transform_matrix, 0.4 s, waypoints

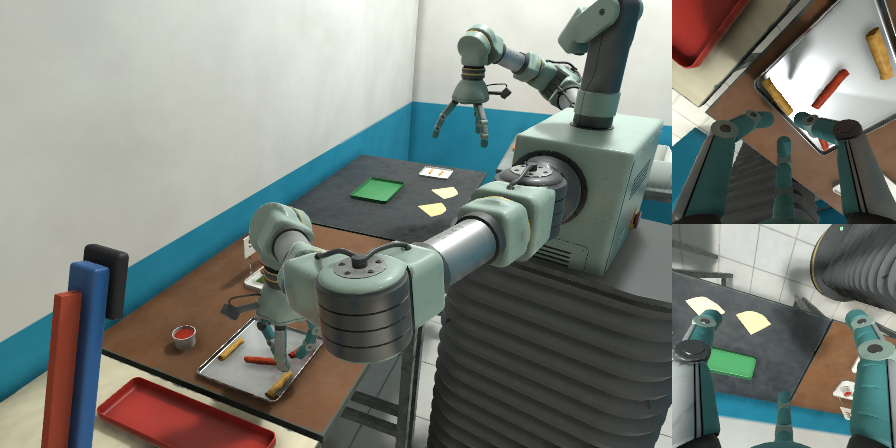R 397 -336 272, 0 0 -100, 0 100 0, 142, tips 0 -82 147, 71 41 147, -71 41 147. L 324 454 62, -1 -1 -100, 100 5 -1, 28, tips 0 22 147, 19 -11 147, -19 -11 147. Base. Camera -164 933 628, 57 -71 -42, -78 -63 1
right matrix: -1.000 0.000 -0.002 0.397 0.000 1.000 0.001 -0.336 0.002 0.001 -1.000 0.272; gripper: 0.142; thumb: 0.000 -0.082 0.147; index: 0.071 0.041 0.147; middle: -0.071 0.041 0.147
left matrix: -0.050 0.999 -0.005 0.324 0.999 0.050 -0.008 0.454 -0.007 -0.006 -1.000 0.062; gripper: 0.028; thumb: 0.000 0.022 0.147; index: 0.019 -0.011 0.147; middle: -0.019 -0.011 0.147
base: 0.000 0.000 0.000

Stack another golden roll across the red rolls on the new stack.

right matrix: -1.000 0.000 -0.002 0.398 0.000 1.000 0.001 -0.336 0.002 0.001 -1.000 0.272
left matrix: -0.139 0.990 0.000 0.319 0.990 0.139 -0.001 0.475 -0.001 0.000 -1.000 0.047
